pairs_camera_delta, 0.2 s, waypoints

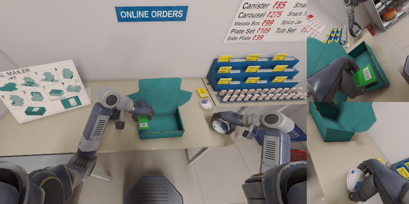R 374 138 622, -1 63 77, -56 -64 52, 77, tips 14 3 124, 20 95 126, 4 96 125, -12 91 121, -27 92 108. L -51 89 577, -1 56 83, -97 18 -14, 46, tips 15 -15 124, 21 -75 125, 4 -77 125, -13 -75 121, -27 -72 109. Base. Head 0 50. Camera 1471, 0 -64 -77

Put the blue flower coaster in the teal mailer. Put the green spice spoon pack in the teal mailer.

R: position x=+0 y=+0 z=+0 grip=-15 thumb thumb_x=-1 thumb_y=+12 thumb_z=+0 index index_x=-1 index_y=-6 index_z=+1 middle middle_x=+0 middle_y=-5 middle_z=+0 ring ring_x=+0 ring_y=-3 ring_z=+0 little little_x=+0 little_y=+0 little_z=+0 | L: position x=+49 y=-3 z=+10 rotation rx=-0.1 ry=+1.0 rz=+0.5 grip=-15 thumb thumb_x=+0 thumb_y=-12 thumb_z=-2 index index_x=-1 index_y=+7 index_z=-1 middle middle_x=+0 middle_y=+4 middle_z=-1 ring ring_x=+0 ring_y=+1 ring_z=+0 little little_x=+0 little_y=+0 little_z=+0 | base forward=+0 left=+0 turn_left=+0.0
